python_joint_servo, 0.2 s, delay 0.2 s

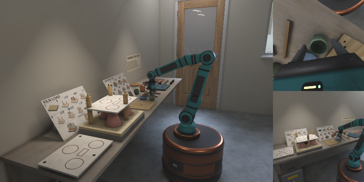R joints 25 -19 134 0 66 -41, 392 -155 48, 0 0 -100, -27 96 0, 84. Base. Camera 533 1759 648, 1 -96 -27, -100 0 -3
arm.servo_j([0.440, -0.338, 2.333, 0.004, 1.147, -0.712])
arm.gripper.move(0.084)
base.move(0.000, 0.000, 0.000)

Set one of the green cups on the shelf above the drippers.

arm.servo_j([0.440, -0.333, 2.345, 0.005, 1.129, -0.712])
